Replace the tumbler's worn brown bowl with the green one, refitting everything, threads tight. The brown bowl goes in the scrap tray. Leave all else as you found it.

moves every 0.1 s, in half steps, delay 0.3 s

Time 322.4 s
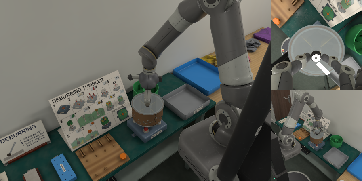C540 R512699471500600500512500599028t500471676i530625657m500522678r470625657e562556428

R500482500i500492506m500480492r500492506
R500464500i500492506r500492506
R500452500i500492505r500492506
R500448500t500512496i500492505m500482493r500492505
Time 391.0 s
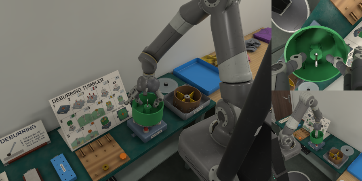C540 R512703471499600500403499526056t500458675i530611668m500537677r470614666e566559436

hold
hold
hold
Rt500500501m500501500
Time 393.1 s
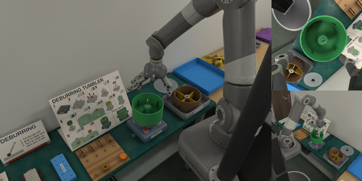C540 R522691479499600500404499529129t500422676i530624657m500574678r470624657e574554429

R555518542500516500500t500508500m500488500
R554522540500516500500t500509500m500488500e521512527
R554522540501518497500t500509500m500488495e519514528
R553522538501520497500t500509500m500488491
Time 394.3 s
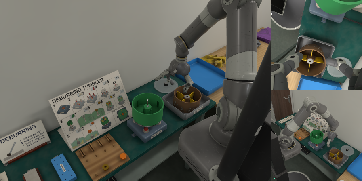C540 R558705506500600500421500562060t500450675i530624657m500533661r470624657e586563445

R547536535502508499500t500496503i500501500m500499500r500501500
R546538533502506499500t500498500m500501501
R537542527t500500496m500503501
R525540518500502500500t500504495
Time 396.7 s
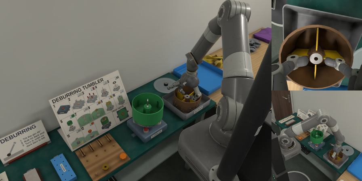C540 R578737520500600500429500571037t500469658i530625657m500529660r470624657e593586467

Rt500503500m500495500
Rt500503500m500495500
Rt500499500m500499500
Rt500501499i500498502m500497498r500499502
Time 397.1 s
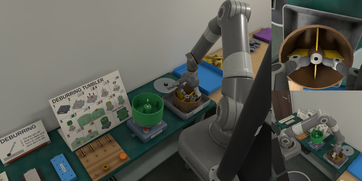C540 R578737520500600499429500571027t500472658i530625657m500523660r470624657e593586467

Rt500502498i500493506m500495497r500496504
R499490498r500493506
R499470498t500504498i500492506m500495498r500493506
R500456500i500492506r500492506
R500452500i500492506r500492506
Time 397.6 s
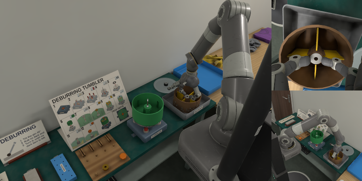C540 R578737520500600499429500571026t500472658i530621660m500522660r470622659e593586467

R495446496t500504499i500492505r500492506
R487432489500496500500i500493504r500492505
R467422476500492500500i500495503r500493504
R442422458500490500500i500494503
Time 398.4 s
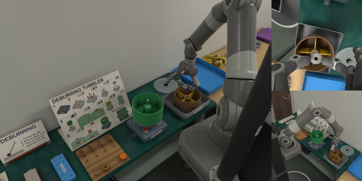C540 R568711513500600501425499566026t500473658i530604672m500522660r470605671e590569452

R408464431498468501500
R407468430497466499500
R407472430497468499500
R405476431498472501500
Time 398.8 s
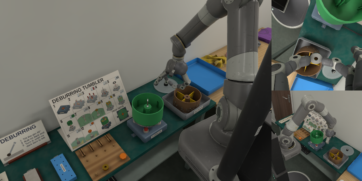C540 R549699498500600500412500548026t500473658i530601673m500522660r470601674e584559440

R407482430498478501500
R408490431498482501500
R421500442498488501500
R445510458498492501500
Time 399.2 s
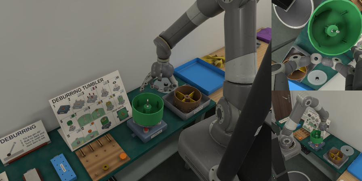C540 R528693482500600500404500527026t500473658i530601673m500522660r470600674e577555432

R471512478
R489506493
R499500498500500500500
hold
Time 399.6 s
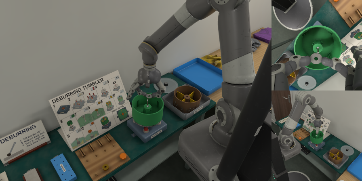C540 R512694471501600499402501518026t500473658i530601673m500522660r470600674e570555430

hold
R499510503
R500522504
R501526502
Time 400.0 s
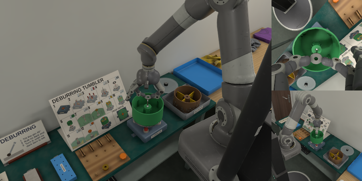C540 R512694470501600499402501518026t500473658i530601673m500522660r470600674e569555431

R500526500
R500536500
R500544500
R500540500
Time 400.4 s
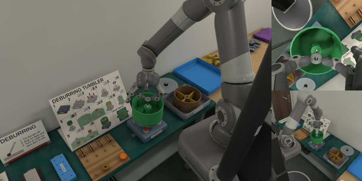C540 R512699471501600499402501518026t500473658i530601673m500522660r470600674e568557433

R500530500
R502522499
R502518499
R500510500
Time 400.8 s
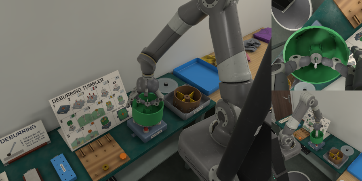C540 R512708471501600499402501518026t500473658i530601673m500522660r470600674e565561439

hold
hold
Rt500503499m500496499
Rt500501500m500499500
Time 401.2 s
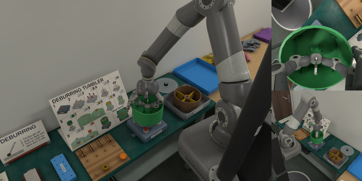C540 R512711471501600499402501518026t500473658i530601673m500522660r470600674e563563441

Rt500499500m500501500
Rt500497500m500502500
Rt500496500m500504500
Rt500495500m500505500
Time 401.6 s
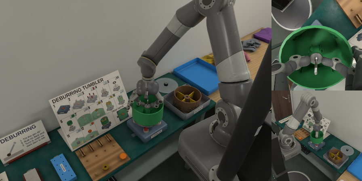C540 R512711471501600499402501518026t500473658i530601673m500522660r470600674e563563441

Rt500496500i500512493m500507500r500512493
Ri500518489r500516490
Ri500518488r500518487
Ri500512491r500512491
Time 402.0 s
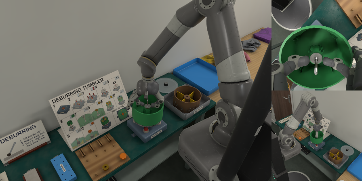C540 R512711471501600499402501518034t500469658i530601673m500526660r470601674e563563441

Ri500507494r500509493
Ri500505496
R500496500r500502498
R500466500r500501499
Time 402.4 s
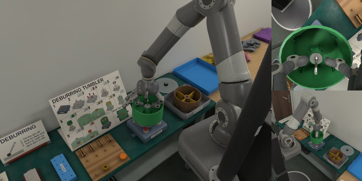C540 R512711471501600499402501518040t500467658i530621660m500531661r470621660e563563441

R500434500r500502498e533470466
R501420497
R502426499
R500456500
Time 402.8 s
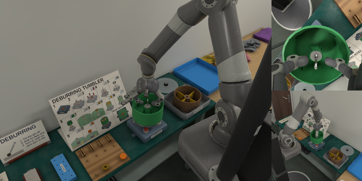C540 R512706471501600499402501518041t500467658i530625657m500531661r470622659e564561439

R498486501
R498500501r500503497
hold
hold
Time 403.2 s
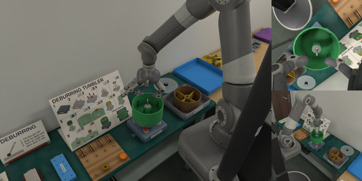C540 R512693470500600500402501518041t500467658i530625657m500531661r470622659e570555430

Rt500494507m500507506
Rt500478517m500525517
Rt500457519m500546518
Rt500450511m500549510
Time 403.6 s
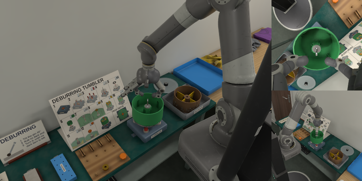C540 R512693471501600499402501518041t500467658i530625657m500531661r470622659e570555430

Rt500465503m500533501
Rt500482498m500515498
Rt500491498
Rt500495498
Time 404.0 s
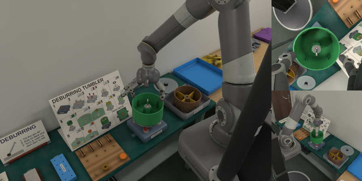C540 R512693471501600499402501518138t500421679i530625657m500582680r470622659e570555430

R499496498t500501499m500496500r500503497
R489484486500496500500t500511499m500489500
R477474469500494500500m500489499
R464486452500488500500t500510499m500490499r500503497
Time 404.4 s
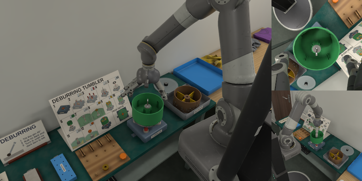C540 R512693471501600499402501518152t500408677i530625657m500590678r470622659e570555430

R455506441500482500500t500508499m500489499
R452522440500476500500t500508500m500488500
R454526442500470500500t500507500m500487500
R456528442500464500500t500507500m500487500
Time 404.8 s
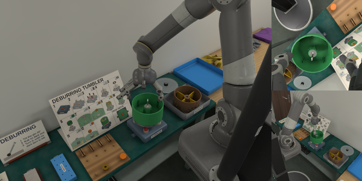C540 R506690462501600500401501511131t500421676i530625657m500575678r470621660e569554427

R458532441500458500500t500507499m500487500
R457534444498452501500t500508499m500487500
R457534444499446503500t500508500m500487501
R457534444499438503500t500509500m500488500
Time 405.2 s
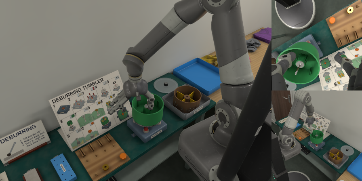C540 R496696449501600500401501486107t500429676i530625657m500560678r470621660e562556428

R457536444500434500500t500510500m500488500
R458538446500432500500t500510500m500488500
R458540446499432503500t500510500m500490500
R459538447499438503500t500510500m500495500
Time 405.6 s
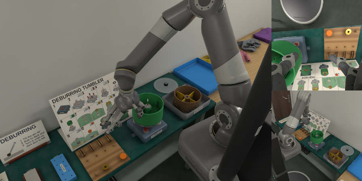C540 R486704437501600500417501444083t500438676i530625657m500544678r470621660e554561433

R459538447501444502500t500512500m500497500
R461542446501450502500t500512500
R459542447498456501500t500512500e447544508
R460542449498462501500t500501500m500498500e446544504
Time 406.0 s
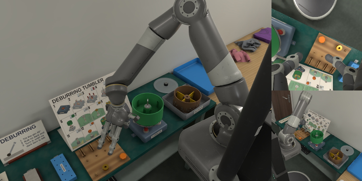C540 R477713424501600500455500411061t500450676i530625657m500534678r470621660e542569437

R461544451501468502500t500506499i500498501m500488497r500502498e445542493
R462546448501474502500t500504500i500500499m500499500r500504496e445544486
R463548450498482501500t500505500i500501499m500503500r500504496
R469546460498488501500t500502500m500502501
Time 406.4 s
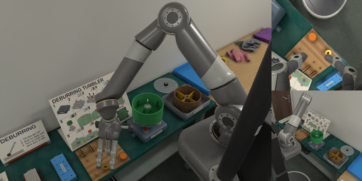C540 R468722413501600500487500401050t500459676i530624657m500532678r470621660e530578437

R477540469501492502500t500502500m500503500
R488524484t500502500
Rm500502500
hold
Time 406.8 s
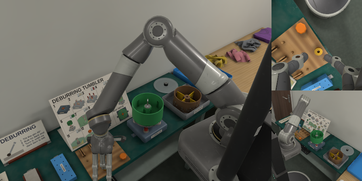C540 R460733403501600500500500400044t500463676i530625656m500530678r470620661e518588434

hold
R500526500500498500500
R500552500
R500554500
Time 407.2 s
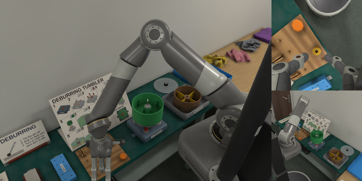C540 R459735401500600500501500400044t500465676i530625657m500532678r470620661e515591433

R500538500
R503520501
hold
R500500500
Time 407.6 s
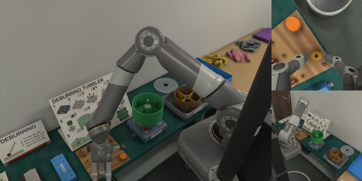C540 R459745401501600500501500400044t500465676i530625657m500532678r470620661e511596432

hold
Rt500504500m500497500
Rt500505500m500496500
hold
Rt500505500m500496500
Rt500504500m500496500
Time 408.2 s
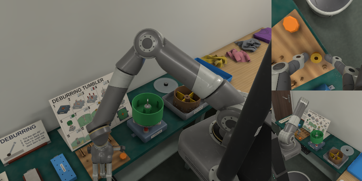C540 R459746401500600500501500400043t500466676i530625657m500532678r470620661e510598432

Rt500504500
Rt500504500m500496500
Rt500504500m500496500
Rt500499500
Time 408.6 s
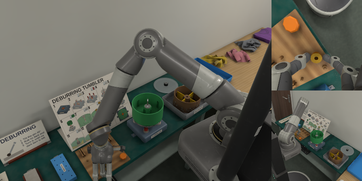C540 R459746401500600500501500400032t500471676i530625657m500527678r470620661e510598432

Rt500508497i500497503m500487496r500503497
Rt500518493i500493506m500473489r500499500
Rt500527489i500493506m500464482r500496503
R500496500t500525489i500492506r500494504
R500478500t500526489i500492506m500463481r500496503
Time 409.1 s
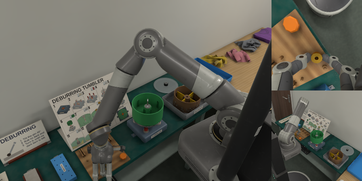C540 R459746401500600500501500400026t500474676i530624657m500523678r470620661e510598432

R502454503i500492506r500498501
R509428511498498501500t500525490i500492505r500500499
R519412521i500492505r500501499
R531408540500498500500i500492505r500503498
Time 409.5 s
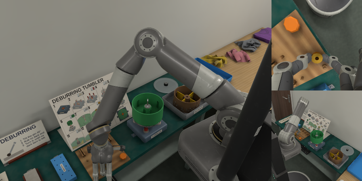C540 R459744401500600500501500400023t500476675i530615665m500522677r470609670e511597432

R542412554i500492505
R551420565499496498500
R557426573499494498500
R560434578499494498500e592454525
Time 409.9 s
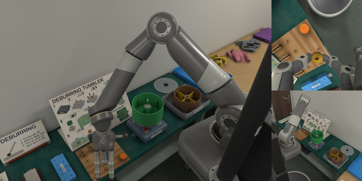C540 R463726406499600500503500400023t500476675i530605671m500522677r470604673e523583435

R562442580501494497500e590462518
R564448583501492497500e588464511
R565452582499492498500e586468504
R565454585500492500500e584472501
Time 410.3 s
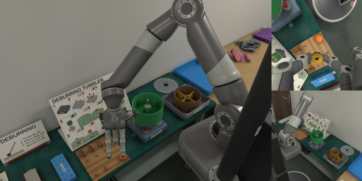C540 R475710422499600500507500400023t500476675i530600675m500522677r470605672e543570440

R567460588500494500500
R568464587499496498500
R568468587499496498500
R567476586502496499500
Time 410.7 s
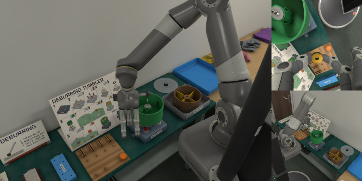C540 R489698441499600500513500401023t500476675i530599675m500522677r470605672e563563441

R562484580502496499500
R547496563
R532506542
R514508520
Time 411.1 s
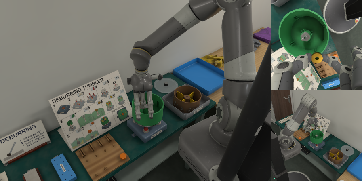C540 R505691460499600500517500401023t500476675i530599675m500522677r470605672e579559440

R503502505
hold
hold
R500510500
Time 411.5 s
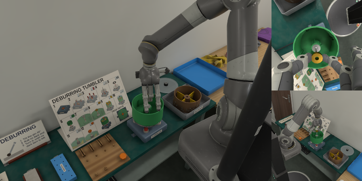C540 R512692470500600500518500402023t500476675i530599675m500522677r470605672e584560441

R501522502
R499528503
R499528503
R500536500
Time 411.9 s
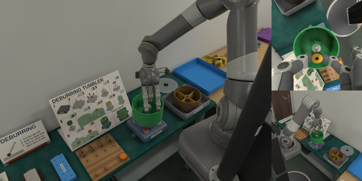C540 R512692470500600500518500402023t500476675i530599675m500522677r470605672e583561442

R502542499
R500538500
R500526500
R501514497
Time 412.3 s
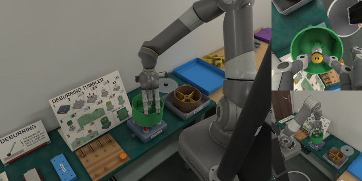C540 R512700471500600500517500402023t500476675i530599675m500522677r470605672e581564446

hold
hold
R502500499
R502500499500502500500
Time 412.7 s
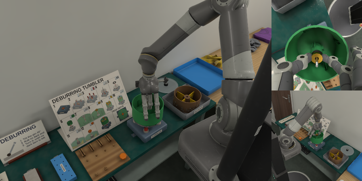C540 R512706471500600500517500402023t500476675i530599675m500522677r470605672e579567450

R502500499500514500500
R502500499500534500500
R502500499500566500500
R501500497500592500500
R501500497500604500500
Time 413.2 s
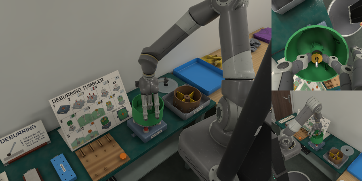C540 R512706471500600500513500401023t500476675i530599675m500522677r470605672e579566450

R501500497500606500500
R498500497500606500500
R498500497500606500500e477490481
R498500497500606500500
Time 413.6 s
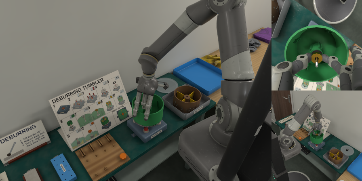C540 R512706471500600500452500412023t500476675i530599675m500522677r470605672e574564445

R499500498500606500500
R499500498500606500500
R496500498500606500500
R497500499500606500500
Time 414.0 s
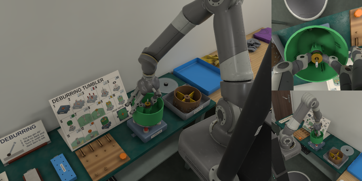C540 R512706471500600500403500476023t500476675i530599675m500522677r470605672e569561441

R497500499500606500500
R497500499500604500500
R496500500500604500500
R496500500500606500500
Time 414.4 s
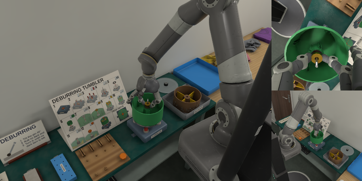C540 R512706471500600500416500554023t500476675i530599675m500522677r470605672e563559436

R496500500500606500500
R497500502500606500500
R498500501501606502500
R498500501501604502500e484498484
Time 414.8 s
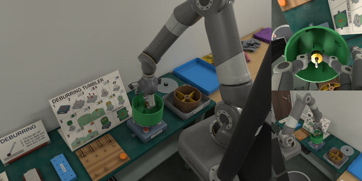C540 R512706471500600500482500598023t500476675i530599675m500522677r470605672e557559431

R498500501500604500500
R498500501500606500500
R498500501500604500500
R498500501500604500500
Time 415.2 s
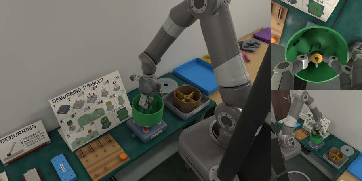C540 R512706471500600500559500581023t500476675i530599675m500522677r470605672e553558427

R498500501500604500500
R500500500500604500500
R500500500500598500500
R500500500500560500500
